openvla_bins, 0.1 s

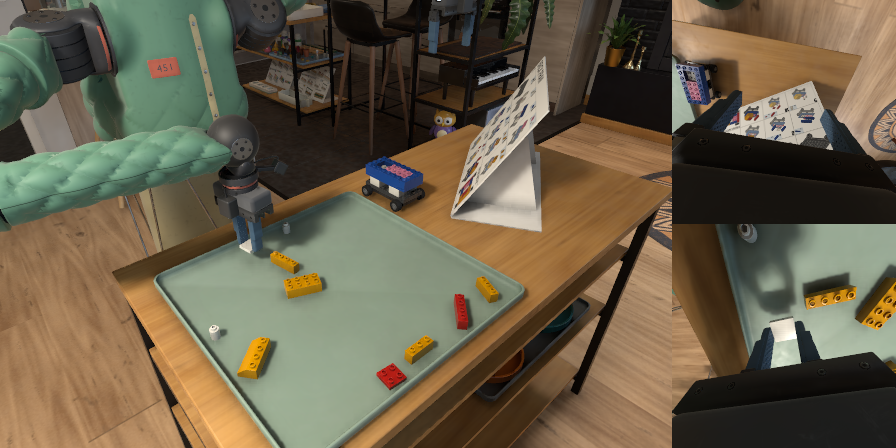R -169 32 876, 3 83 55, 78 33 -54, 31. L 290 -458 1140, 3 83 55, 82 -34 47, 110. Base. Camera 558, -3 -83 -55

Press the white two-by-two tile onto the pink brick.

142 119 135 128 130 130 49 128 128 128 128 128 128 255 128 128 128
